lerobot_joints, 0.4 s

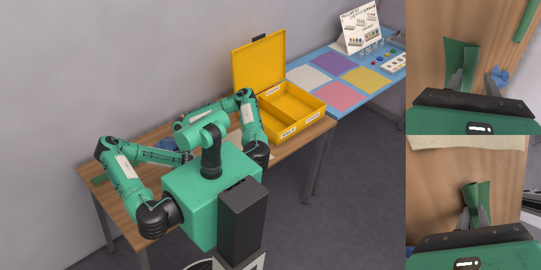R joints 90 39 -115 94 112 -84 -42, 497 -228 27, -50 -2 -87, -87 -1 50, 20. L joints 94 -3 -119 111 50 -79 36, 478 -94 45, 58 -1 -81, 81 1 58, 52. Torso joints 616. Base. Camera -689 591 1519, 59 -44 -67, -61 -79 -1
{"right_j1.pos": 90.1, "right_j2.pos": 39.2, "right_j3.pos": -115.3, "right_j4.pos": 94.2, "right_j5.pos": 111.8, "right_j6.pos": -84.1, "right_j7.pos": -41.8, "right_grip.pos": 19, "left_j1.pos": 93.9, "left_j2.pos": -2.8, "left_j3.pos": -118.7, "left_j4.pos": 110.6, "left_j5.pos": 49.9, "left_j6.pos": -79.4, "left_j7.pos": 36.1, "left_grip.pos": 48, "t1.pos": 616.3, "forward.pos": 0.0, "left.pos": 0.0, "turn_left.pos": 0.0}

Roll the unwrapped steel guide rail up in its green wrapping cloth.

{"right_j1.pos": 93.3, "right_j2.pos": 44.0, "right_j3.pos": -117.3, "right_j4.pos": 105.9, "right_j5.pos": 98.4, "right_j6.pos": -72.9, "right_j7.pos": -32.7, "right_grip.pos": 10, "left_j1.pos": 94.3, "left_j2.pos": 1.0, "left_j3.pos": -114.4, "left_j4.pos": 106.8, "left_j5.pos": 64.1, "left_j6.pos": -72.3, "left_j7.pos": 24.3, "left_grip.pos": 52, "t1.pos": 614.9, "forward.pos": 0.2, "left.pos": 0.1, "turn_left.pos": 0.0}
